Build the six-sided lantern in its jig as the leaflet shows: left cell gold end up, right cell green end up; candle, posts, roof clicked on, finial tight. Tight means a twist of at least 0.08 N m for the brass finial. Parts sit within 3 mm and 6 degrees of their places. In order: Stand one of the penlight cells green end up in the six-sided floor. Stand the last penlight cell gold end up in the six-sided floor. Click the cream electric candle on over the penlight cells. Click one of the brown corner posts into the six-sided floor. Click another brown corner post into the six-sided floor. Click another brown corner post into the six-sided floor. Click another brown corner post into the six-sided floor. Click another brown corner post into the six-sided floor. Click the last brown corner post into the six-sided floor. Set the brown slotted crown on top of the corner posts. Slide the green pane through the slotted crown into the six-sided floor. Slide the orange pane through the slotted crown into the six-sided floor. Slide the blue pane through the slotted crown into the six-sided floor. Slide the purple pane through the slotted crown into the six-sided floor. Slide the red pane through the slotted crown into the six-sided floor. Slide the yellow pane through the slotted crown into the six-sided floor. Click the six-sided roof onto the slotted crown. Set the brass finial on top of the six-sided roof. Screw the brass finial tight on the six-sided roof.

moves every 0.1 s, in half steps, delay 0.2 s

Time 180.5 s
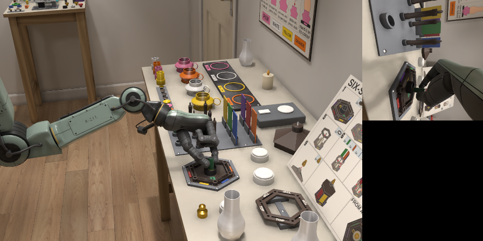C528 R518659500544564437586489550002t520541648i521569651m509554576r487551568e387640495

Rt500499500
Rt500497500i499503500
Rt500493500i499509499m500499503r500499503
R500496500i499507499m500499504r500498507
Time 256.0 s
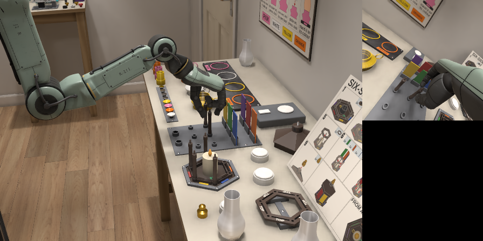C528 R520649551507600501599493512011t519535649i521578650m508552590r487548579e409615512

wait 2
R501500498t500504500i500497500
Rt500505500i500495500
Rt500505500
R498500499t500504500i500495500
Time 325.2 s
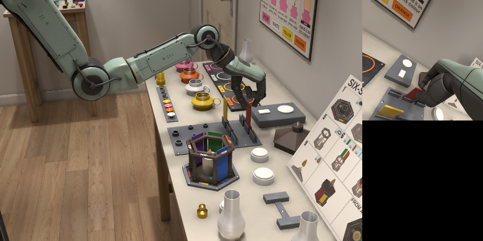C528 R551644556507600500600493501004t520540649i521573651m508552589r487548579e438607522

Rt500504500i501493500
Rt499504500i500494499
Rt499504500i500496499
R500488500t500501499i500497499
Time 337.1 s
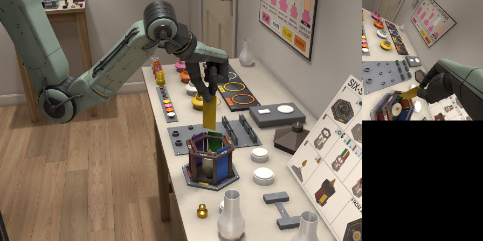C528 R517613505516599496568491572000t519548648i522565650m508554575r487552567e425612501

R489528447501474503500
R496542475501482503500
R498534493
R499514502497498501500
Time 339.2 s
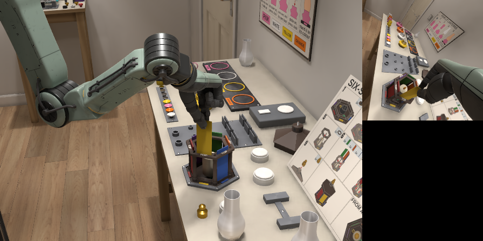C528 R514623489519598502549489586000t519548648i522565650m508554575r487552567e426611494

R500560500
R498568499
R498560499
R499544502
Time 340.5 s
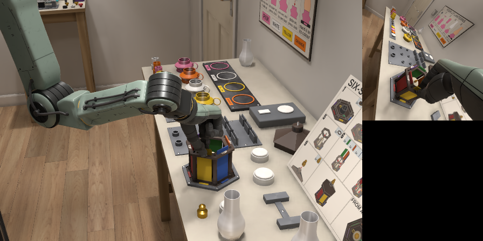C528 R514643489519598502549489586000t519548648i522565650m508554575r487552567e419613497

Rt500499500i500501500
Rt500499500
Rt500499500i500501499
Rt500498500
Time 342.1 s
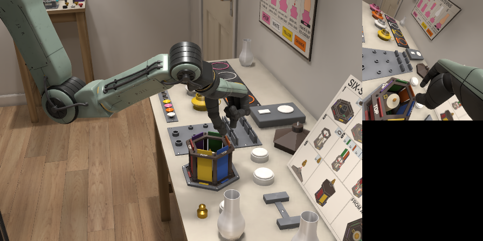C528 R532633501514599499571491570010t519536648i521577650m508552589r487548580e429611499

R591506561502528501500t500496500i499504500
R590506562501528503500t501498500i500502500
R590506562503528503500t500496501i499504500
R591506561504528501500t500498500i499502500
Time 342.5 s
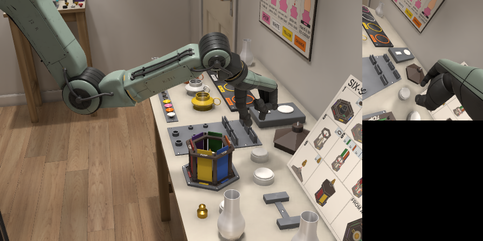C528 R551635515510600499584492553015t519532648i520580650m508552590r487548580e441606503

R591508561502528501500t500496500i499504500
R589508560502528501500t500499500i500501500
R576516553502528501500t500496500i500504500
R563528542501526503500t500499500i500501500
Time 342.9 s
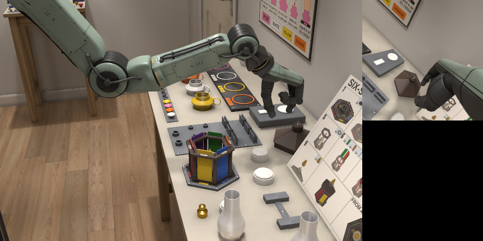C528 R571636528506600500594494534020t519528648i520583650m508552590r487548580e457597510

R540540525502520501500t500497500i499504500
R517544511503514499500
R502534501500508500500
Ri500501500
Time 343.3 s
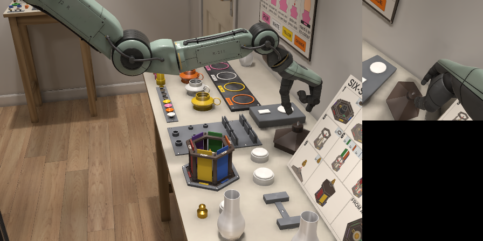C528 R585642538503600500599497516024t519526648i520586650m508552590r487548580e469587517

R500502500501500498500
hold
hold
hold
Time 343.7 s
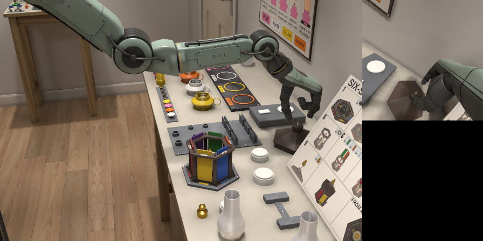C528 R586646538503600501599497512027t519524649i520588650m508552590r487548580e469587517

hold
hold
R498520499
R497540501
R497546501
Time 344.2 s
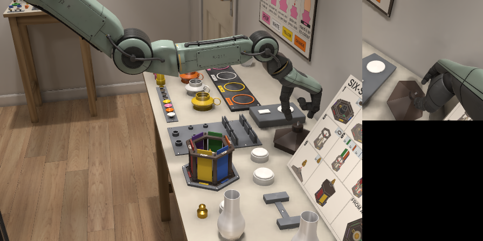C528 R586646538504600501599496512027t519524649i520589650m508552590r487548580e469587517

R500538500
R498522499
R498506499
hold
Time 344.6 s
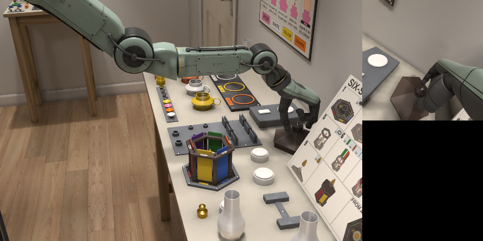C528 R585655538503600501599497512027t519524649i520589650m508552590r487548580e470586517

hold
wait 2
Rt500502500i500498500
Rt500505500i500494500
Rt501509500i501491500
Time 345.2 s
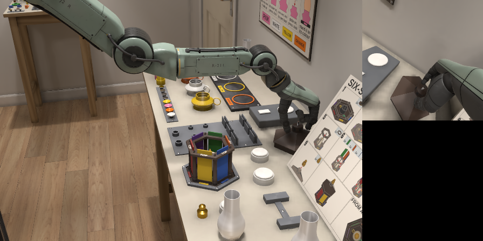C528 R585656538504600501599496512027t519524649i520589650m508552590r487548580e470586517

Rt500510500i501489500
Rt500511500
Rt500499500i500498500
Rt501507498i501490497m500500498r500500498
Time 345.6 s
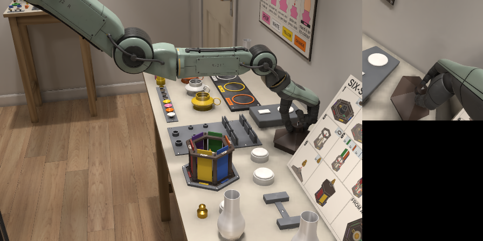C528 R585656538504600501599496512014t520533649i520580651m508552590r487548580e470586517

Rt502516495i503480494m500500496r500500496
R500496500t502525492i504475491
R499484502m500500496r500500496
R500466500t502526492i504475492m500500496r500500497
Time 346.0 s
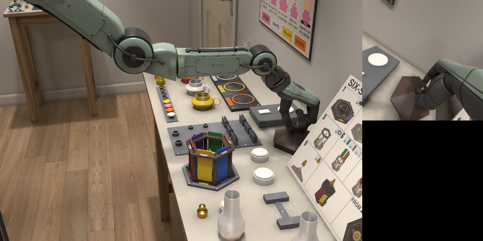C528 R585656538503600501599497512013t520533649i521578650m508552587r487548577e470586517

R500440500m500500496r500500497
R496422499t503525492m500500496r500501497
R484418492500494500500
R468424482499488502500i504475491m500500496r500501497
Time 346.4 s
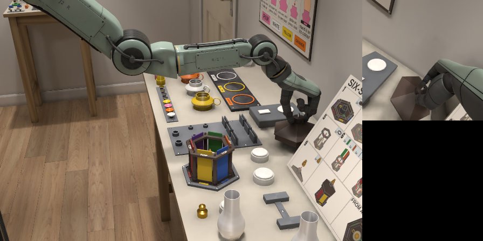C528 R585646538504600501599496512012t519533649i520577650m508553582r487548573e468587517

R447446470499486502500
R428466459499486502500m500500497r500501497
R416478450501484503500m500501498
R410478448501484503500
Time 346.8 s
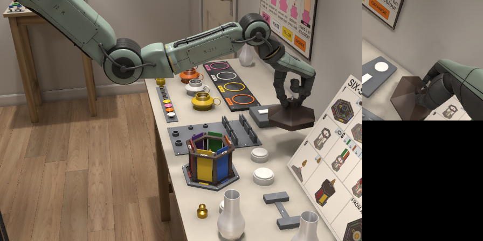C528 R576632533504600500598496520012t519533648i520577650m508553578r487550570e463592514

R408478450499484502500m500501499r500502499
R410478450499484502500
R410480448501486503500
R410480448501486503500
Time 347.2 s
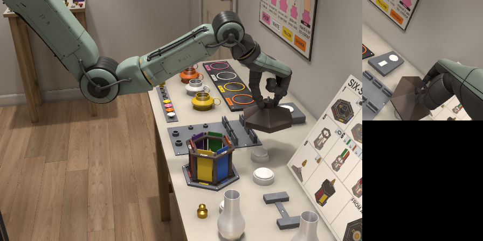C528 R557627522504600501595495532013t519533648i520577650m508554576r487551568e449602508

R408478448499484504500
R408478448499484504500
R413480452501484503500
R417484453501484503500
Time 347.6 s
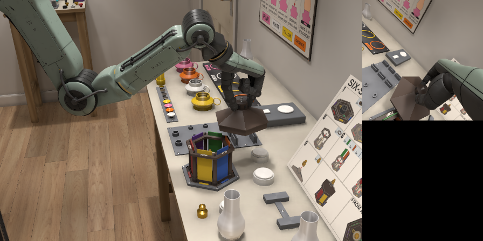C528 R537622511504600501591496542013t519533648i520577650m508554576r487552567e437608503

R431504460499486504500
R447526470499486504500
R470538483501490503500
R489540494499494502500
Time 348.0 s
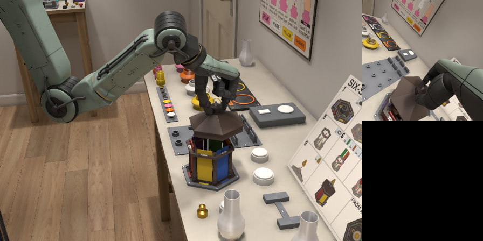C528 R521621502504600502585496552013t519533648i520577650m508554576r487552567e427612500

R498526499
hold
hold
hold
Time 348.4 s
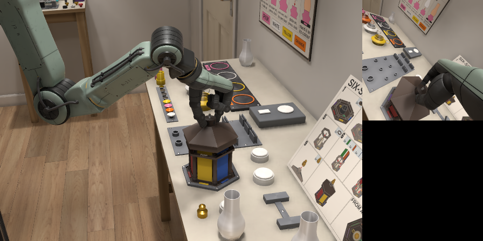C528 R518628501503600502583497555013t519533648i520577650m508554576r487552567e422613500

hold
R501500498502504501500
R501502498503506499500t504526492
R501514498503504499500
R500526500
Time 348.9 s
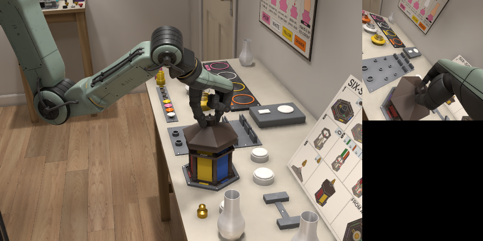C528 R518628500503600502584497554013t519533648i520577650m508554576r487552567e422613500

R500526500
R497520501
R500516500
R498520499
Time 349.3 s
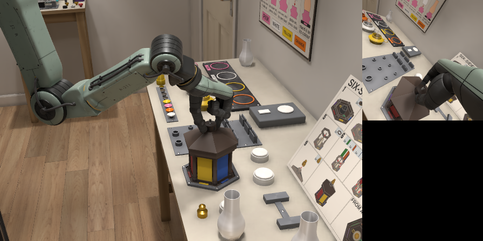C528 R518632500503600503585496553013t520533649i520577650m508554576r487552567e419613501

R498526499
R500532500t502525492
R500532500
hold
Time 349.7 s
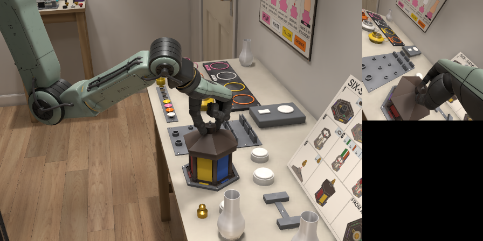C528 R518633500504600503585495553013t520534648i520578650m508554576r487552567e419613501

hold
R500516500
R500504500t502518495i503480494
R500502500t501506499i501493499
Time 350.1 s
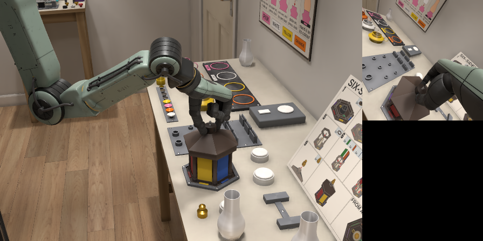C528 R518633500504600503585496553013t519534648i520578650m508554576r487552567e419613501

Rt500499500i500501500
hold
Ri500501500
Rt500499500
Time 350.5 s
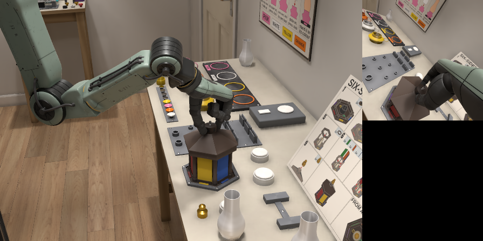C528 R518633500503600503585496553015t519533648i520579650m508554576r487552567e419614501

Rt500497500i499502500
Rt500493500i499507499m500499504r500498503
Rt500489500i499509499m500500507r500497507
Rt500493500m500500507r500497508
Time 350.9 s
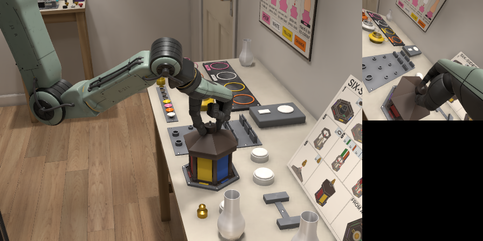C528 R518634500503600503585496553017t519531648i520581650m508554576r487552567e419614501

R500496500t500498500i500502500m500500507r500498507
R500474500m500499506r500500505
R500452500m500499505r500500504
R501438496500498500500m500500503
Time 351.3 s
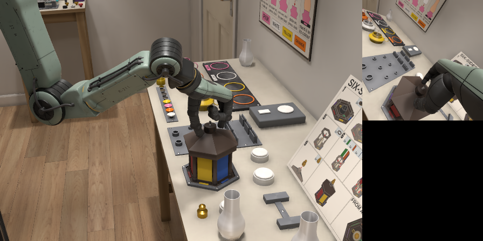C528 R518633500503600503585496553030t519522648i519589650m508553584r487548576e419614501

R499440491499494502500t500501500m500500502
R497468473499490502500t500503500i500497500m500500501
R494500453499488502500t500501500i500499500
R490530435499488502500t500503500i500497500
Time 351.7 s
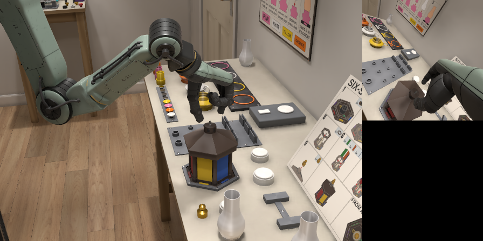C528 R518621499503600503584496554028t519523648i519589650m508552589r487548580e425612499

R487548423497486501500t501508499i501492499m500500497r500500497
R486560416497486501500t500501500i500499500m499500500r499500500
R486562414497486501500t500504500i500495500m500500499r500500499
R487562412497486501500t499496501i499504501m500500502r500500502
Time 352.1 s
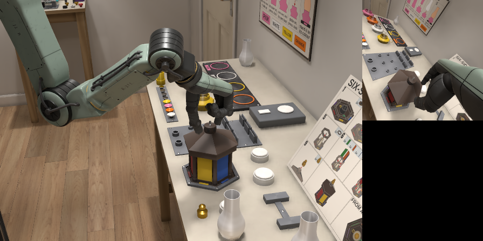C528 R516626486502600502578497563022t520527648i520585650m508552589r487548579e426611494

R486564414497486501500i500502500
R487568423497486501500t500497500
R489572436497486501500t500499500
R493566459496488501500
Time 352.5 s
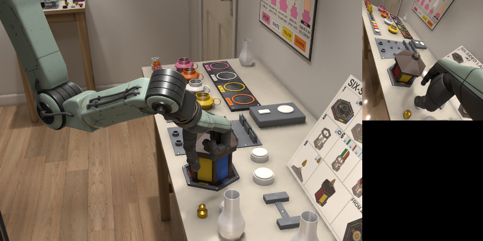C528 R513640467501600502571498571022t519527649i520585650m508552589r486548579e427610487

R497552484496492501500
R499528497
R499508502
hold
